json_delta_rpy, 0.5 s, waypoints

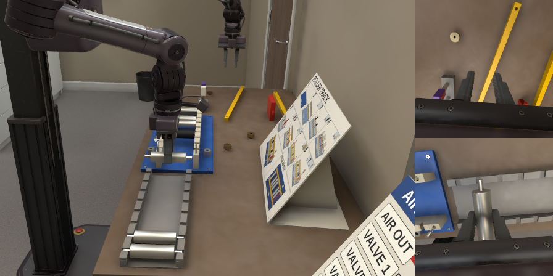R 395 -379 94, 0 0 -100, 0 -100 0, 27. L 584 397 144, 0 0 -100, 100 0 0, 32. Base. Camera 492 -1306 573, 0 91 -42, 100 1 3

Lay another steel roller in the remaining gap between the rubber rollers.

{"right": {"position": {"x": 7.5, "y": 186.6, "z": 7.6}, "rotation": {"roll": 0.2, "pitch": 0.1, "yaw": 0.0}, "grip": 0.00}, "left": {"position": {"x": 0.4, "y": 0.6, "z": -0.3}}, "base": {"forward": -0.1, "left": 0.0, "turn_left": 0.0}}
